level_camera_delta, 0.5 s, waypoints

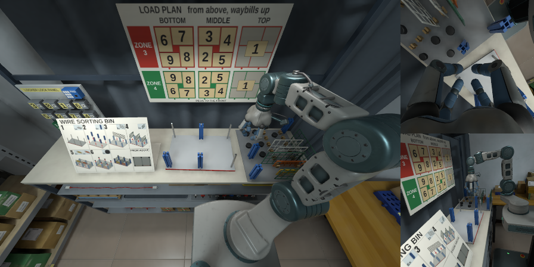R 248 495 426, -1 100 1, -99 -1 -11, 34, tips 0 -26 157, 26 0 157, 0 26 158, -26 0 157. Base. Camera 1552, 0 76 65, 100 0 0

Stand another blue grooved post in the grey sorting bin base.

R546498478499498499499t500501500i500500500m500500500r500500500 B500500500
